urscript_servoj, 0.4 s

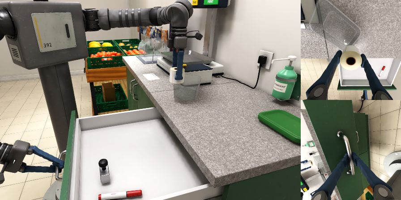R joints -12 55 -18 107 -93 39 -163, 440 -248 29, 48 69 -54, -30 -45 -84, 3. L joints 93 44 -88 86 -126 115 -129, 592 269 280, 0 -1 -100, 73 -69 0, 62. Camera 1037 -450 544, -58 70 -42, 77 64 -1
servoj([-0.2030, 0.9571, -0.3091, 1.8753, -1.6219, 0.6737, -2.8516]) # right
rq_move(250) # right
servoj([1.6207, 0.7620, -1.5325, 1.5019, -2.2053, 2.0156, -2.2570]) # left
rq_move(127) # left

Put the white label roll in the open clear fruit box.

servoj([-0.2048, 0.9576, -0.3088, 1.8740, -1.6200, 0.6752, -2.8516]) # right
rq_move(254) # right
servoj([1.6388, 0.8683, -1.5630, 1.4295, -2.1938, 2.0023, -2.4029]) # left
rq_move(147) # left
